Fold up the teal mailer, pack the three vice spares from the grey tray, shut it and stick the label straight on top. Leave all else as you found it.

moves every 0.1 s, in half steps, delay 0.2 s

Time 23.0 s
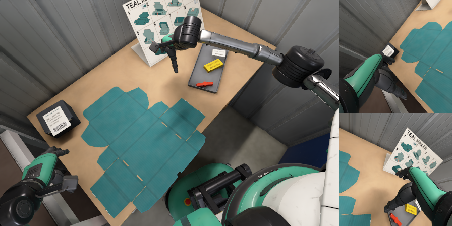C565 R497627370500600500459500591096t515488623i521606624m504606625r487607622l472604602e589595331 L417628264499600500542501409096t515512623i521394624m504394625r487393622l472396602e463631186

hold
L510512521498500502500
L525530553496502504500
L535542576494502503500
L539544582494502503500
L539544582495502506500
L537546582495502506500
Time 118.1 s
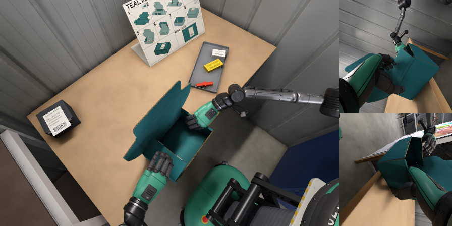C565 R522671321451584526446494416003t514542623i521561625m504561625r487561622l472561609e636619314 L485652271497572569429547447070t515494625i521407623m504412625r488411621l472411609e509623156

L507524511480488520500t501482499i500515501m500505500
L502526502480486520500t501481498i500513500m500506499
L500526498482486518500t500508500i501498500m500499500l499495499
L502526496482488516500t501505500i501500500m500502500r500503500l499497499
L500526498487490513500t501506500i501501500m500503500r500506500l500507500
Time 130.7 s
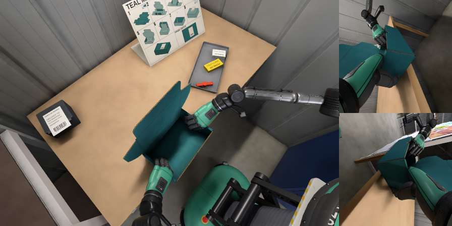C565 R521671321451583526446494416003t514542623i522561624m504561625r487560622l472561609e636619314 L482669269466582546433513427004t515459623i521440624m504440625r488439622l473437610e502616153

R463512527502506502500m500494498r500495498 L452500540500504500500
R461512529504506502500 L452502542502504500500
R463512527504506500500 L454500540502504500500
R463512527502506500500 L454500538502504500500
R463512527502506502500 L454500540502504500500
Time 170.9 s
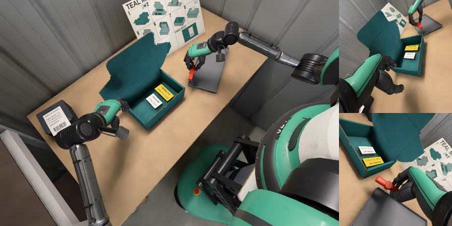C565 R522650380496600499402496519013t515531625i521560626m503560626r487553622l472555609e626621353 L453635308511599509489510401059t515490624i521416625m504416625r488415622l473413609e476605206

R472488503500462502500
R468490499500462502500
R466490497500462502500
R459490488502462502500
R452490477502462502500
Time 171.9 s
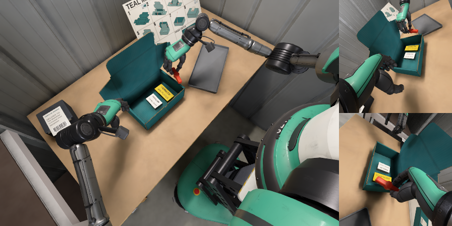C565 R497646368495600496411494456013t515531625i521560626m503560626r487553622l472555609e597617359 L453635308511599509489510401059t515490624i521416625m504416625r488415622l473413609e476605206

R425498423500478502500
R425498423500480502500
R427502425500480502500
R430514429502482502500
R438530436502484502500
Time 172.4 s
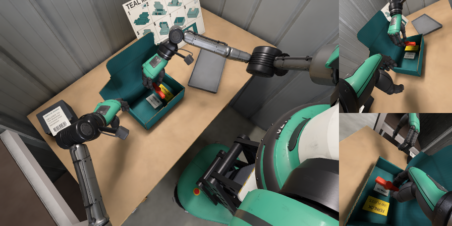C565 R478646350495600495420493440013t515531625i521560626m503560626r487553622l472555609e580615354 L453635308511599509489510401059t515490624i521416625m504416625r488415622l473413609e476605206

R456554454500488502500
R476574476500494502500
R491582491500498500500
R498576498
R502554500
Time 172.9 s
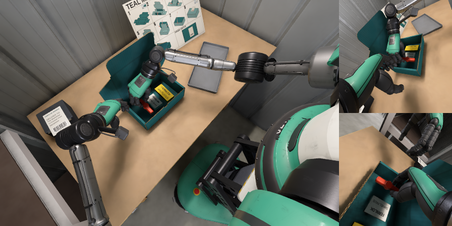C565 R466662338495600495427493431013t515531625i521560626m503560626r487553622l472555609e565612343 L453635308511599509489510401059t515490624i521416625m504416625r488415622l473413609e476605206

R502532500
R500514502
hold
hold
hold
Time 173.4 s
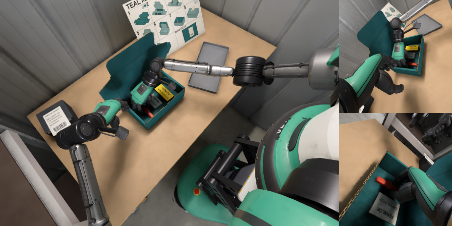C565 R466670338495600495427493432013t515531625i521560626m503560626r487553622l472555609e563613341 L453635308511599509489510401059t515490624i521416625m504416625r488415622l473413609e476605206

Rt500504499i500497499m500498499r500501500
Rt500499500i500499500m500499500r500500501
Ri500501500m500501500r500501500l500501500
Rt500499500i500502500m500502500r500502500l500502500
Rt500498500i500503500m500503500r500503499l500503500
Rt500497500i500503500m500503500r500503500l500504500
Ri500505500m500504500r500508500l499509500
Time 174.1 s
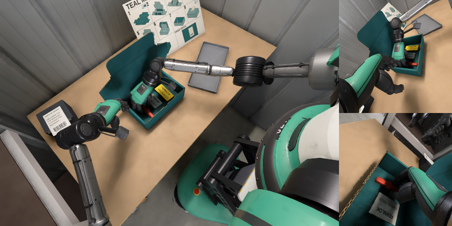C565 R466670338495600495427493432017t515529625i521561626m503562626r487555622l472557609e564613341 L453635308511599509489510401059t515490624i521416625m504416625r488415622l473413609e476605206

Ri500503499r500508499l499510500
Rt500500499r500508499l500507500
Rt500501500r500504500
R502476498t500501500
R504434496m501500499
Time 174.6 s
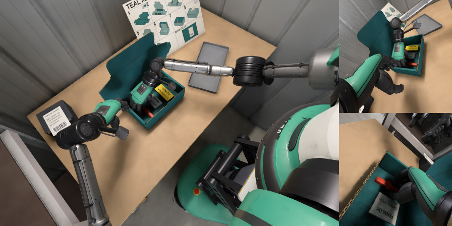C565 R466670338495600495427493432024t515527624i521566625m503566626r487565621l472568609e564613341 L453635308511599509489510401059t515490624i521416625m504416625r488415622l473413609e476605206

R506404497500502504500t500495499i500505500m501505499r500505500l500506500 L502500500
R510398497499508506500t500489500i500511500m500511500r500510500l500511500 L502504502
R512412499497518510500t500485500i500515500m500515500r501511500l501514500e539510530 L504508504
R514432501497526516500t500483500i500516500m500516500r501513500l500516499e553514533 L503510506
R514452501496528520500t500486500i500513500m500513500r500514500l501510499e560520528 L503512506
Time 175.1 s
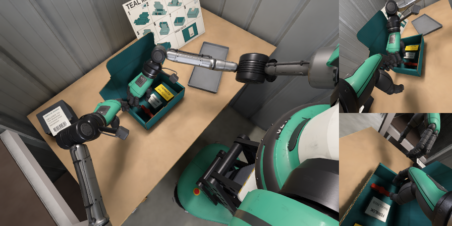C565 R467653337492600496426491434033t515523624i521571625m504571625r487571622l472574610e568614345 L453635309511599509489510401059t515490624i521416625m504416625r488415622l473413609e476605206

R514462499496530522500e557524513 L501510506
R512466499496530522500i500503500 L502510504
R512466501496530522500 L502508504
R512468501496530522500r500501500 L504510504
R512468501498530522500 L501510506
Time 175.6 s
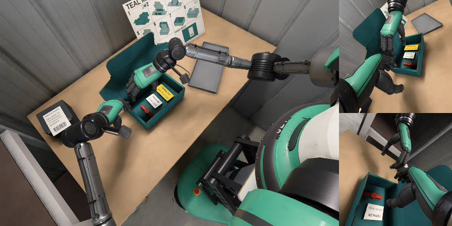C565 R470638338472596498413474458070t515504624i521589625m504589625r487589622l473589609e585620350 L454638310511599509489510401059t515490624i521416625m504416625r488415622l473413609e477607208

R514468501498530520500 L501510506
R512468501496530520500 L503508506
R512468501496530522500 L504508504
R510468499498532522500 L502510504
R510468499498532520500 L502510504
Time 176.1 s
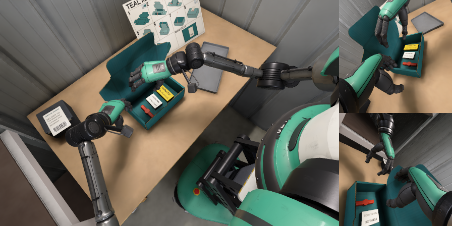C565 R473629338454589506412455483071t515504624i521589625m504589625r487590622l473589609e594628343 L454641312511599509489510401059t515490624i521416625m504416625r488415622l473413609e477608209

R510468501498530520500 L504510504
R512468501498530522500e514522453 L504510504
R510470501498530522500e514518459 L501510506
R508470503500530522500e508514459 L501510506
R504470504500530522500e502512456 L503508506
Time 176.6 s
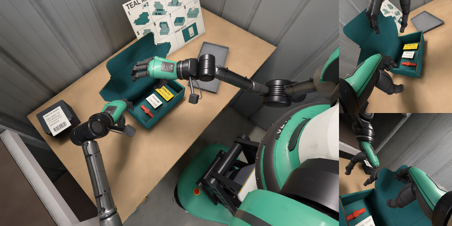C565 R475620339441578519422438509071t515504624i521589625m504589625r487590622l473589609e598635329 L455644313511599509489510401059t515490624i521416625m504416625r488415622l473413609e478609210

R499470506502530524500e498510456 L504508504
R493472509502528524500e492508455 L502510504
R487476515504526526500e486504460 L502510504500498500500
R478478522507524529500e479502466 L502510504
R465484529513520529500e472498481 L503510506
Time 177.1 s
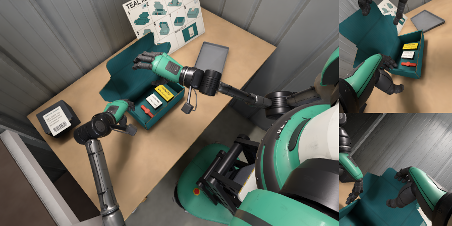C565 R475613341433566535439425525071t515504624i521589625m504589625r487590622l473589609e598637320 L455646314511599509489510401059t515490624i521416625m504416625r488415622l473413609e478610211

R453488534515516530500e463492505 L503510506
R444492537517514530500e455484530 L501510506
R440494539519512530500e449474555 L501510506
R453494532516508524500e457474556 L502508504
R478494518509502513500e479484530 L502504502
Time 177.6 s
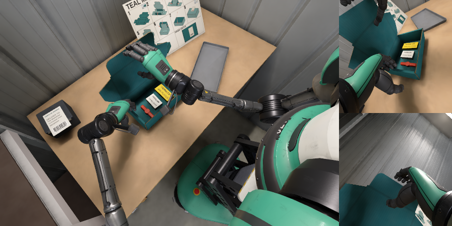C565 R463608350426539554469408523071t515504624i521589625m504589625r487590622l473589609e587634322 L456649316511599509490510401059t515490624i521416625m504416625r488415622l473413609e479611212

Re495496508
hold
hold
hold
hold
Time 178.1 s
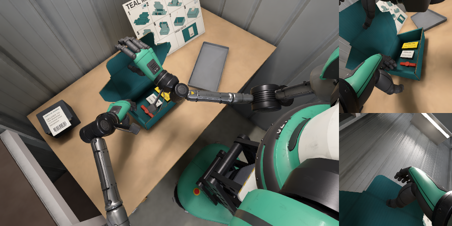C565 R458607354424529558477404518071t515504624i521589625m504589625r487590622l473589609e584632326 L456650316511599509490510401059t515490624i521416625m504416625r488415622l473413609e479611212

hold
R502500500
hold
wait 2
R494512503e495494516 L498512500
R487526507500502500500e491488529 L498524500
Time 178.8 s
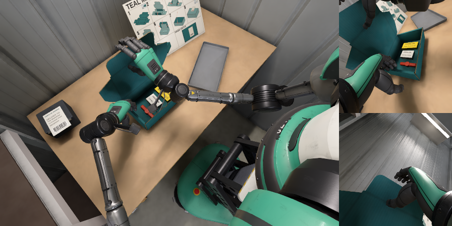C565 R458607354424529558477404518071t515504624i521589625m504589625r487590622l473589609e584633326 L456650316511599509490510401059t515490624i521416625m504416625r488415622l473413609e479611212

R489530509502502502500 L500530502
R495528506504500504500t500497500i500503500m500503500r500503500l500503499 L500526502
R504526496511500513500t500492500i500509500m500509500r500509500l500508498 L500524498
R509524489516500522500t500487499i500514499m500514500r500513500l500509496 Lm499497502
R509526485518500526500t501487498i500512498m500513500l499509496 Lm499497503
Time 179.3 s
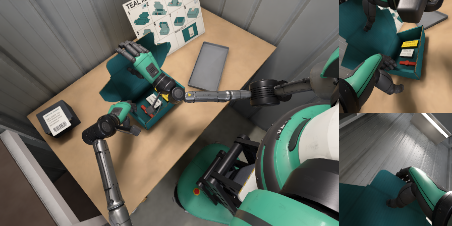C565 R457613355424526559480403516075t515502625i521593625m504591625r487592622l473592608e583630331 L456654317511599511490512401059t515490624i521416625m505418623r488415622l473413609e480613213

R512526483516500524500t501489498i500508498r500508500l499509496
R516526481513500515500t500495499l499506497
R518530482r500502500 Lm499496504
R518538482t500501501i500496501l499500500 Lm499495504
R516546483i500492503r501496501l500498501 Lm499495504
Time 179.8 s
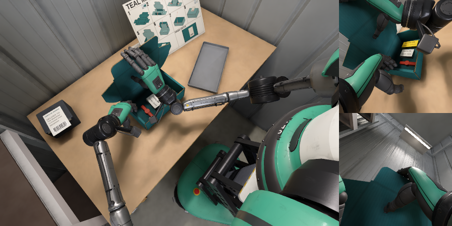C565 R461617350421502561498400501096t515486622i521613621m504607625r487609621l472606601e583630333 L456654317510599512490513401059t515491624i521416625m504418623r488415622l473413609e480613212

R511554489497500494500i500489504r501493502l500498501
R507564493493500489500i499485506m500494501r501489503l500499501 Lm499496503
R504572496487500485500i499482507m500491502r500487504
R504556496486500481500i499480507m500493501r500488504l500501500
R506532497482500474500i500483505m500497501 Lm499494503
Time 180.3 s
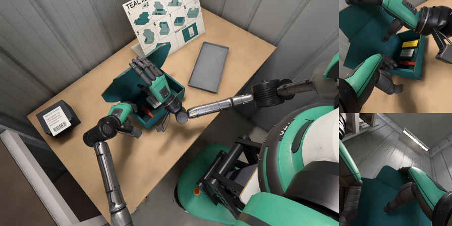C565 R466627345421505561496400503096t515488623i521612621m504608625r488610620l472605602e587632330 L456653316510599512490513401059t515491624i521416625m504417625r488415622l473413609e480613212

R508514497477500470500i500486503
R508506497475500468500m500502500r500499500
R508506499475500468500r500504499 Lm499493502
R506504499475500468500r500505499e522508482 L500524500
R504504500475500468500i499495501r500504499e509500507 Lm498493502
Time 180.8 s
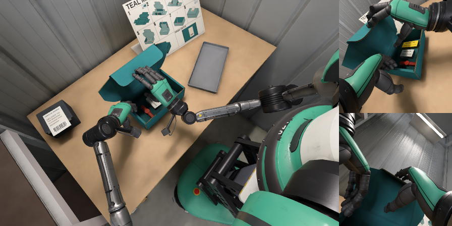C565 R469633343426535558473406521096t515487623i521597626m504605626r488601623l472603603e596636324 L456653317510599512490513401059t515491624i521416625m505417625r488415622l473413609e480613212

R502506502477500468500r500502499e498492526
R504502502477500468500t500509502m500498500r500498499l500497501e489488535
R518478502475500468500t500515502i499500500m500492500r500492500l500493504e490486537 Lm498493503
R534456505475500466500t500517501i499502499m500489499r500488500l500490505e493488535
R541436516477496468500t500512500m500489500r500488500l500489504e493486535
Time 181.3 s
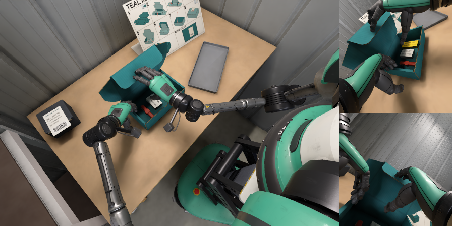C565 R471634342438562548451422538096t515489623i522598626m504605626r487605621l472602604e596635328 L456653316510599512490513401059t515491624i521416625m504416625r488415622l473413609e480613212

R541430530481492472500t499504500m500488500r500488500e492482539 L498516500m498492503
R540426550484490478500t499503500i500499500m500492501r500498500l500499500e498476548 L490484495496494500500
R540432566488488483500t500510500i500495501m500501500r500502500l500505498 L483452492502486502500
R551456575t501511500i500494501m500503500r500502500l500504499 L473442489510476505500m500500499
R565484576t501510500i500495501m500501500 L469456483515470507500m501505498
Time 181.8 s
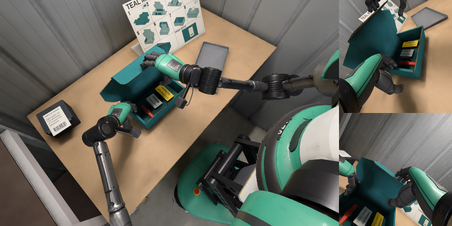C565 R484616349456584531431447548071t515507624i521598625m504590626r488590622l473589609e595629342 L455651316510599512492513401063t515491624i521416625m503410628r488415622l473413609e480611210

R573504577500502502500t500495500i500501499m500497500r500498500l500494501 L468468479519468508500m501506498
R573510581502506502500i500497499m500495500r500495500l500496501 L466472481519468510500m501504499e510488453
R566514585502506502500i500491499m500495500r500495500l500496501 L461476484519466510500
R554516587502506504500i500496500m500495500r500496500l500499500 L461476486519466510500
R522522590505508507500i500495500e547484510 L461476492519468510500
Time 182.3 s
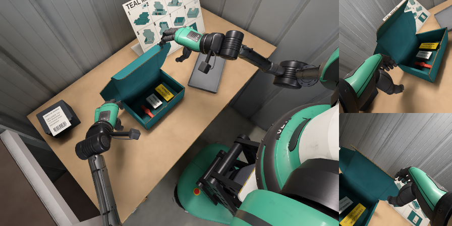C565 R502614370457585530430448548064t515511625i521592625m504589625r488588622l473588609e617625350 L445640312497596529518529406060t515491624i521416625m504415625r488415622l473413609e482609197

R485528591507510509500t500511499i500495500e504496504 L460474502519468512500
R456530588509512511500t500499500i500498500e464510497 L454474520519468512500
R438530583511512513500t500497500i500499500e441518488 L450472536519468512500
R430530578511512513500e429518485 L444470557521470514500
R435528572511512513500e429512485 L443466573521470516500
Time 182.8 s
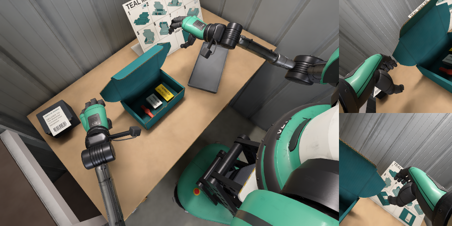C565 R501620394454580538438440551057t515513624i521584625m504585625r488585622l473587609e616625351 L433633314477588542541548422060t515491624i521416625m504416625r488415622l473413609e488616200

R458516544e453508490 L442466581521470516500
R483506512 L447468577521472516500
L469480549513482511500
hold
hold
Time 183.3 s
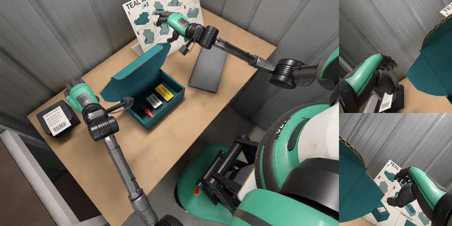C565 R491624407451575545445433551060t515509624i521584625m504585625r488585622l473587609e607626349 L418624333456575549551566445060t515491624i521416625m504416625r488415622l473413609e495627226

L500500498
R500500500
L500500502
hold
L500500502
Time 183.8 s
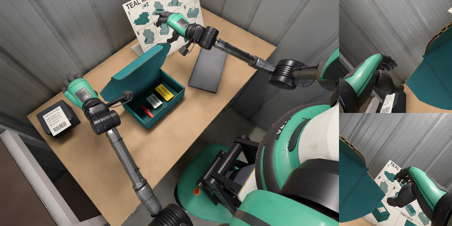C565 R491624407451574545445433551060t515509624i521584625m504585625r488585622l473587609e607626349 L418624333454574549551567446060t515491624i521416625m504416625r488415622l473413609e495627227

hold
hold
hold
R489498487 L515500507
R478498476 L529500515
R483502472 L529504513
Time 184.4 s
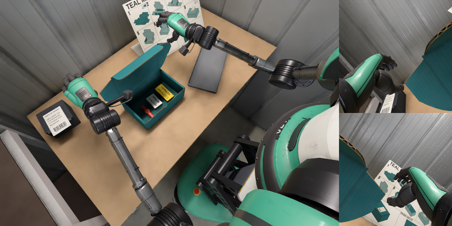C565 R491624407451574545445433551060t515509624i521584625m504585625r488585622l473587609e607626349 L418624334454574549551567446060t515491624i521416625m504416625r488415622l473413609e495627227

R494508477 L524506504
R504510478 L522508498
R508510477500498500500 L527510494
R513510467498496500500 L535510489498504498500t504501500
R516510457496492498500t504499500 L543512486496506496500
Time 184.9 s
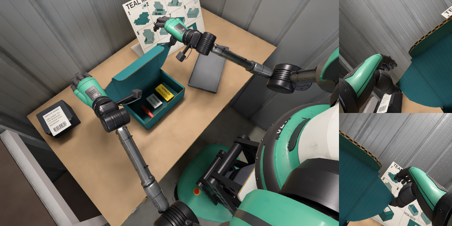C565 R489626400451574545445433550059t512510624i521584625m504585625r488585622l473587609e605629345 L425625335454574548550567445059t510490624i521416625m504416625r488415622l473413609e500630228

R515510451494490495500t507498500 L549510489495510493500t509502501
R511510449493488493500t509498501 L553510495495512491500t510502501
R503512448493486491500t510498501 L552512501493514491500t511501501
R495512451493482489500t509499501 L549512509491518491500t509500500
R484508454493480491500t507499500 L545510518491520493500t507500500
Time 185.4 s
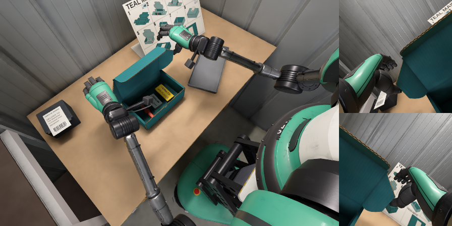C565 R492628387451579537437439547060t514509624i521584625m504585625r488585622l473587609e612629346 L438627331463579548548561437061t515492624i521416625m504416625r488415622l473413609e500630219

R478508456493478491500t505500500 L542506524493522493500t504500500
R472506457493474493500 L540506528495526491500t502500500
R471504463492474495500t502501500 L536504527495526491500t501500500
R482500478496484498500 L522502518496516496500t501500500
R493498491498494500500t501502500 Lt501500500
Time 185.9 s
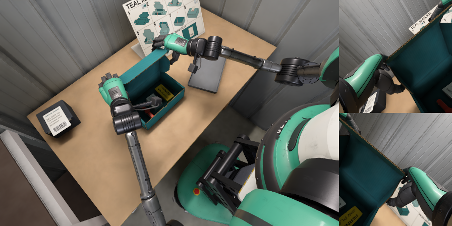C565 R486630376451584521423446535061t518508624i521584625m504585625r488585622l473587609e611624352 L449629337478585549536553424060t518491624i521416625m504416625r488415622l473413609e493625218

R500498498t501502500e501494508 Lt501500500
R500498500500500500500t501502500e501494506
Rt501502500 Lt501500500
Rt500502500
hold
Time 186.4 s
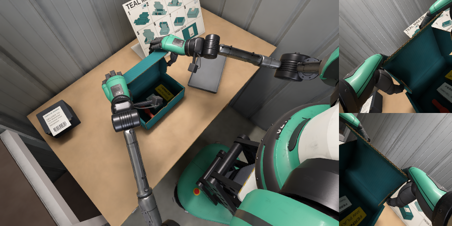C565 R485630375451585519422447533061t516508624i521584625m504585625r488585622l473587609e610623354 L450629338480585549535553422060t516491624i521416625m504416625r488415622l473413609e492625218

hold
hold
R502508496511498507500t501503500 L502508500507504513500
R505516490525494514500 L506514497514508525500
R510518483530494521500 L513518491519508530500t501500501i500501500
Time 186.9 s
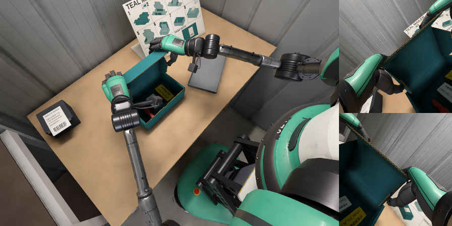C565 R486630375449583521423445531061t515509624i521584625m504585625r488585622l473587609e611623353 L450630338478583550532555423060t516491624i521415625m504416625r488415622l473413609e493625217

R512520479530496523500i501500500 L517522490521504530500
R514524477528498525500 L519524486523502528500
R516526477528500527500 L522528484524500526500t500499500r500501500l500502500
R518526478528502527500i501498501 L522530482525500528500t500492499i501505500m500502499r500506500l500506500
R520530480528502525500 L518532480523500528500t501484499i500509500m500505499
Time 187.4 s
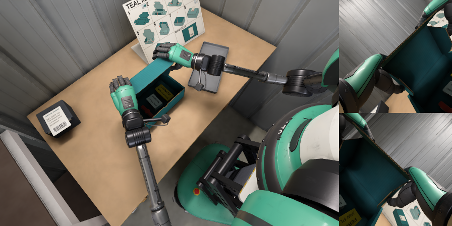C565 R489633371434566537434426513061t515509624i520586625m504585625r488585622l473587609e618630341 L454632335462566565514573434063t515493625i520414625m504416625r488415622l473413609e500629210

R521532486529500515500t501503501 L514532477515500530500t502478498i500512500m500506499
R525530492532500505500i501497500 L508530477505500533500t502487499i500508500m500502500r500501500
R524526498533500495500 L500526476493500533500t502498500i500504500m500499500
R524524502531500487500t500505500i500499500m500499500r500496500l500496500 L496526474485500531500t501505500i500501500m500497500
R526530496525500486500t500511499i499496500m500497500 L502532474488500523500t500507501i500499501m500497501
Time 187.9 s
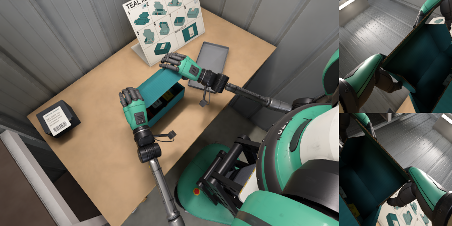C565 R496639366426543552444418489061t515509625i522585626m504585625r488585622l473587609e621638312 L458638328447543573489582444046t515481624i521419625m504420624r488421622l473419609e513633203

R525530492515500491500t500516498i499493500m500495499 L508532475491500513500t500505500
R512498501497502488500t500495500i499499500m500501500r500503500l500502500 L494502483486498497500t499506500i500498500m500497500r500494500l500494500
R495456514484506482500l500504500 L476466496482494480500i500498500m500498500
R493436515476508482500l500502500 L470456499483488470500
R501440506472510481500l500501500 L474468494487486467500
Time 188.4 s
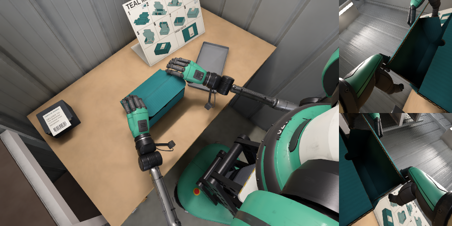C565 R500639366433549556434426485055t515513625i521583626m504584625r488584622l473586609e629635321 L457639323444550566487574434059t515490624i521416625m504416625r488417622l473414609e511630197

R508444497469510483500e501456600 L479476486491486467500
R511446489469508485500 L478480480493486467500i501501500
R509446489471508485500 L475488484493488467500i500501500
R507446491471510485500 L471496491491490467500
R503448488469510485500 L466508503487496467500
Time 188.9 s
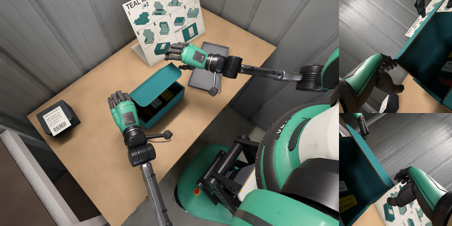C565 R501626366444569546425434508060t515510625i520584626m504584625r488585622l472587609e630626343 L451634320454570555515567427060t515491624i521415625m504416625r488415622l473413609e507628198

R498452484469510485500 L462522515483506470500
R484460472471510485500 L457534528480516476500
R467468461473510483500 L454542536478522480500
R447484449479508484500 L454546540478524482500e428454560
R431498439485508485500 L458548542479526484500e449468574
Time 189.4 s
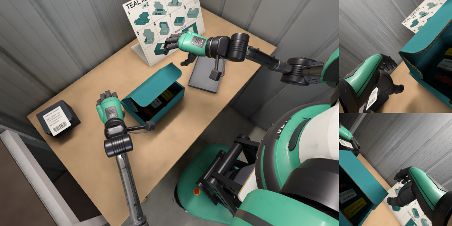C565 R499614359460588527419452534060t515510625i520584626m504584625r488585622l472587609e611625350 L441641324479588542526547416060t515491624i521416625m504416625r488415622l473413609e486617205

R428504437487506487500 L476546544483530488500
R428504435487506487500e396486472 L492540543487534493500
R428506435489506487500e402468491 L508538543490536497500
R428506435489506487500e409448510 L516536542494538499500
R428506437487506487500e413440508 L518538540494538499500
